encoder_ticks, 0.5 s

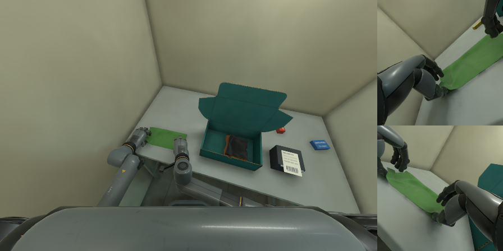R joints 3 16 -66 93 -55 -59 94, 442 64 30, 43 13 -89, 90 -1 43, 30, tips 17 24 123, 26 70 124, 6 70 124, -13 40 66. L joints -23 21 -15 112 8 -21 2, 493 246 34, 45 -4 -89, -86 25 -45, 29, tips 17 -24 123, 26 -70 124, 6 -70 124, -15 -70 121. Torso joints 754. Base. Head 0 54. Camera 123 0 678, 58 0 -81, 0 -100 0
2085,2228,1294,3104,1418,1380,3114,30,17,24,123,26,70,124,6,70,124,-13,40,66,1790,2284,1875,3322,2136,1807,2071,29,17,-24,123,26,-70,124,6,-70,124,-15,-70,121,754,0,0,2048,2049,2666

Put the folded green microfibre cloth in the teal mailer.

2068,2225,1289,3156,1422,1349,3071,41,17,16,123,27,77,124,6,77,124,-13,40,67,1753,2310,1885,3388,2143,1783,2083,30,17,-24,123,26,-70,124,6,-70,124,-15,-70,121,754,0,0,2048,2049,2666
